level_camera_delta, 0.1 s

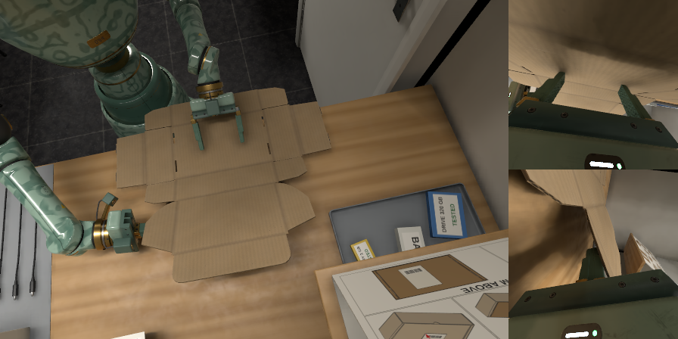R -241 711 111, 97 21 12, 15 -91 39, 0. L -133 756 347, 14 61 -78, 98 0 18, 99. Base. Camera 1578, -6 94 33, 100 6 0

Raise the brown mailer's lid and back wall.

R500499500500500500500 L500510501502500500500
